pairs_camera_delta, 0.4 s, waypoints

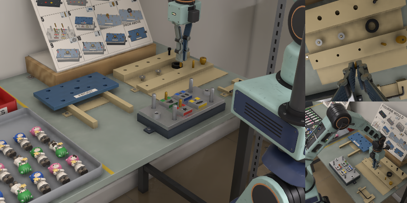R 97 -156 1414, -3 87 49, 73 -31 60, 6. Base. Camera 1436, 2 -88 -48

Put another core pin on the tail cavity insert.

position x=+21 y=+35 z=-161 rotation rx=-0.4 ry=+0.1 rz=-0.1 grip=-6 | base forward=+0 left=+0 turn_left=+0.0
